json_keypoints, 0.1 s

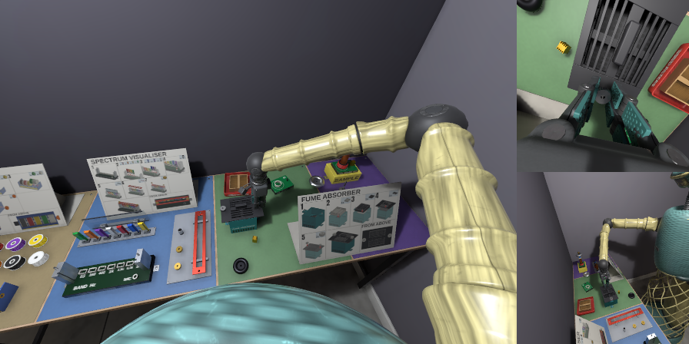R 644 59 129, 0 0 -100, 94 35 0, 21. Base. Head 6 46. Camera 130 8 850, 69 7 -72, 10 -99 0
{"arm": {"points": [643.2, 59.2, 249.2, 624.2, 52.1, 129.1, 663.0, 66.6, 129.3]}, "base": [0.0, 0.0, 0.000], "head": [0.101, 0.800]}

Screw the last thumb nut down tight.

{"arm": {"points": [643.4, 59.0, 249.3, 634.3, 55.9, 129.3, 653.3, 62.3, 129.3]}, "head": [0.103, 0.801]}
